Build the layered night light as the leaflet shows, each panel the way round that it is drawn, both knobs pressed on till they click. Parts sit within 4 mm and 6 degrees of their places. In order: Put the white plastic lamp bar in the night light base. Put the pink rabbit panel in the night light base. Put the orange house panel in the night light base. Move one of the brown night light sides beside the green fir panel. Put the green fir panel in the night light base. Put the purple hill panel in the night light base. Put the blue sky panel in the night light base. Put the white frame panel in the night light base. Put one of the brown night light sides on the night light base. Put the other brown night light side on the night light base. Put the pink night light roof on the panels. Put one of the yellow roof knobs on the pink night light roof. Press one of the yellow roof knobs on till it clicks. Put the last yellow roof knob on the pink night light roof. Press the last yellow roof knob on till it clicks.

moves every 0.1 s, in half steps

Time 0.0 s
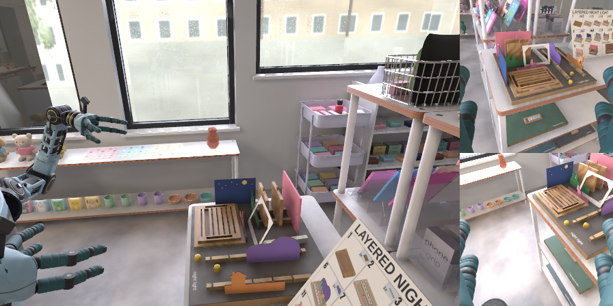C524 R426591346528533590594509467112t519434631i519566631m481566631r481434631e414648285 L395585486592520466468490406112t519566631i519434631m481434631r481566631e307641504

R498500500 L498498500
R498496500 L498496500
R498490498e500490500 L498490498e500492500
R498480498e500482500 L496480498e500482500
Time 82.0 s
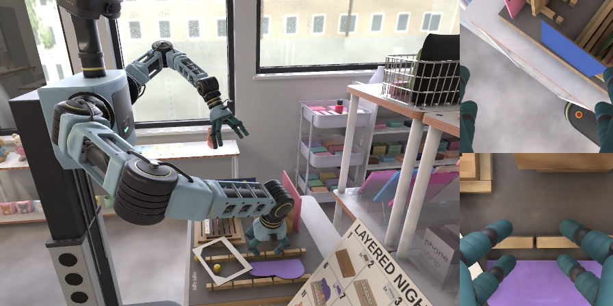C524 R521649412497593537600499510040t519472631i519528631m481528631r481472631e461569356 L498603508538585464426505433112t519566631i519434631m481434631r481566631e426531580

R498526502
R498522502
R498520500498500500500
R503512494
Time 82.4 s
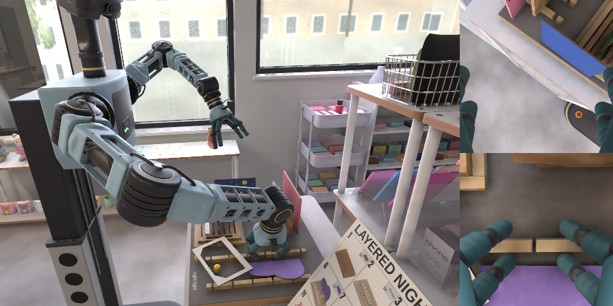C524 R522652412497593537600499510040t519472631i519528631m481528631r481472631e461571357 L498603508538585464426505433112t519566631i519434631m481434631r481566631e426531580

R507506489
R511500485500500500500
R514500481
R514500481
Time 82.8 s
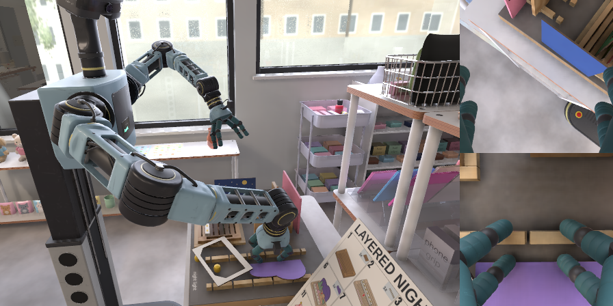C524 R523653410497593537600500510040t519472631i519528631m481528631r481472631e462571358 L498603508538585464426505433112t519566631i519434631m481434631r481566631e426531580

R514500481
R514500477
R515500473
R510492475r500505499
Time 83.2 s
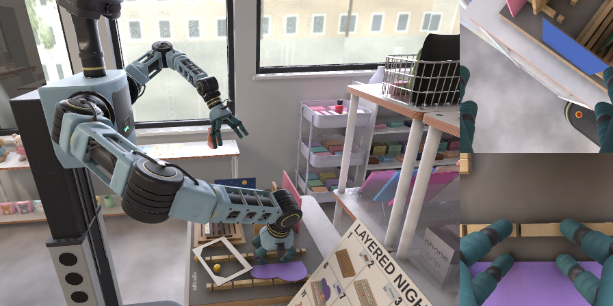C524 R526653408497593537600500509040t519472631i519528631m481527631r481470631e462572359 L498603509538585463426505433112t519566631i519434631m481434631r481566631e426531580

R505482488
R498466502r500501500
R495454508
R495450508
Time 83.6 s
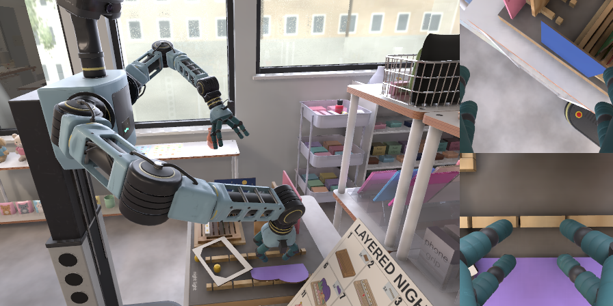C524 R526648407497593537600499510040t519472631i519528631m481528631r481472631e462570358 L498603508538585464426505433112t519566631i519434631m481434631r481566631e426531580

R498456504
R498472500
R498486498
hold
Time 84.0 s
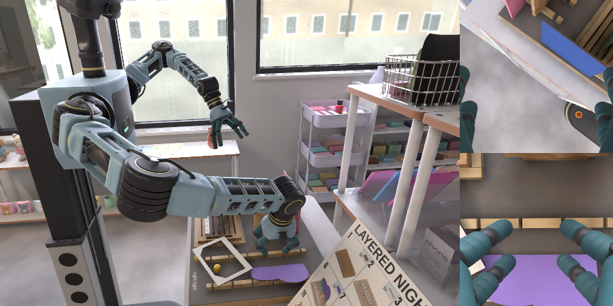C524 R526643407497593537600499510040t519472631i519528631m481528631r481472631e461568357 L498603508538585464426505433112t519566631i519434631m481434631r481566631e426531580

hold
hold
hold
hold
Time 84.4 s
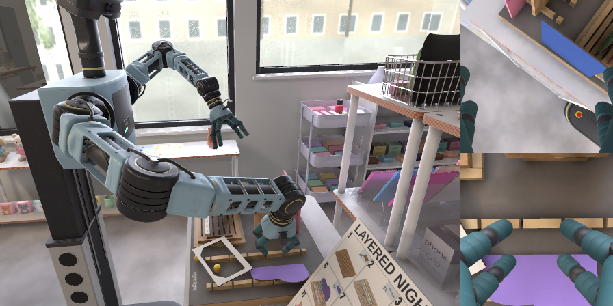C524 R526643407497593537600500510040t519472631i519528631m481528631r481472631e461568357 L498603508538585464426505433112t519566631i519434631m481434631r481566631e426531580

R495494493498510500500
R491490485498520500500
R486490475496536500500e477482472
R481492464494548499500t500494500i500506500m500507500r500494500
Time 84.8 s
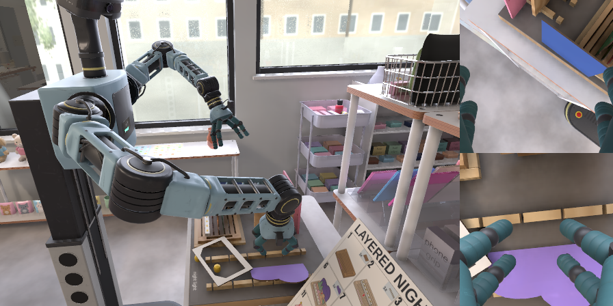C524 R525642405502594535600499497040t519472631i519528631m481528631r481472631e459566354 L498603508538585463426505433112t519566631i519434631m481434631r481566631e426531580

R474496455494562499500t500485500i500515500m500515500r500485500
R471500449494572499500
R469504445498580500500
R469508443500582498500
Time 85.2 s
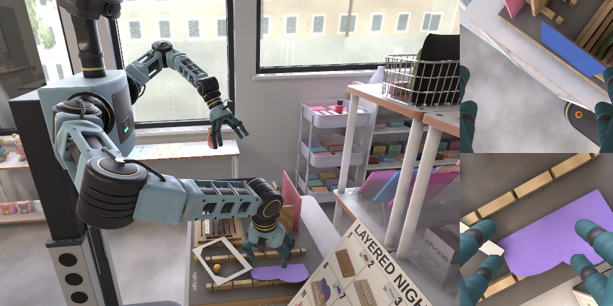C524 R522642397514595529593498462067t519458631i519541631m481541631r481459631e451563347 L498603508538585463426505433112t519566631i519434631m481434631r481566631e426531580

R469512443503582494500
R469518445505578494500
R474522455507564495500
R481524466507548495500
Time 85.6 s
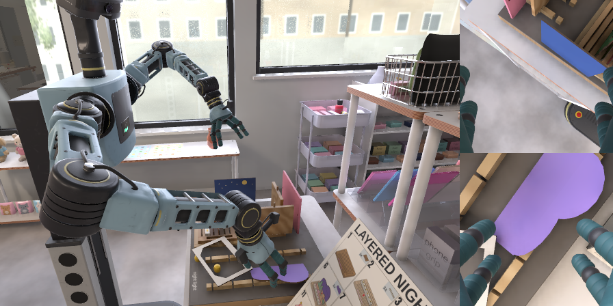C524 R518645388528593522567498426069t519457631i519543631m481542631r481457631e441562341 L498603508538585464426505433112t519566631i519434631m481434631r481566631e426531580

R488524481502528496500
R493524491
R496522498
R498520500
